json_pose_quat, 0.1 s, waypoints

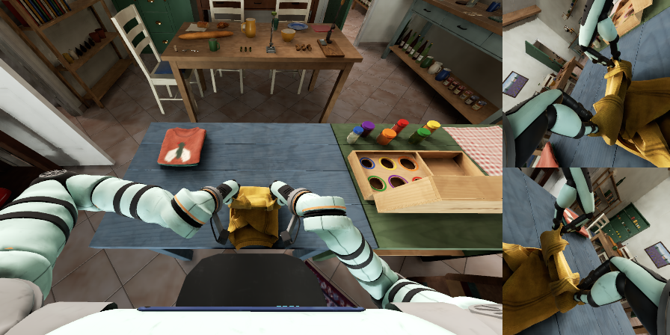R 334 -69 924, 18 -1 -98, 83 53 15, 0, tips 14 31 105, 18 42 106, 4 44 107. L 335 63 924, 17 0 -99, -82 55 -14, 0, tips 14 -32 105, 18 -45 106, 4 -44 106. Base. Head 0 50. Camera 125 9 1394, 57 0 -83, 0 -100 1
{"right": {"position": [0.334, -0.069, 0.924], "rotation": [0.080, 0.482, 0.871, 0.040], "gripper": 0.000, "thumb": [0.014, 0.031, 0.105], "index": [0.018, 0.042, 0.106], "middle": [0.004, 0.044, 0.107]}, "left": {"position": [0.335, 0.063, 0.924], "rotation": [0.073, -0.473, 0.877, -0.041], "gripper": 0.000, "thumb": [0.014, -0.032, 0.105], "index": [0.018, -0.045, 0.106], "middle": [0.004, -0.044, 0.106]}, "base": [0.000, 0.000, 0.000], "head": [0.001, 0.872]}

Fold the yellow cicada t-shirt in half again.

{"right": {"position": [0.319, -0.068, 0.911], "rotation": [0.077, 0.485, 0.871, 0.038], "thumb": [0.018, 0.071, 0.082], "index": [0.014, 0.016, 0.090], "middle": [0.004, 0.028, 0.097]}, "left": {"position": [0.320, 0.064, 0.910], "rotation": [0.072, -0.478, 0.875, -0.039], "thumb": [0.018, -0.072, 0.081], "index": [0.014, -0.017, 0.091], "middle": [0.004, -0.029, 0.097]}, "head": [-0.015, 0.873]}
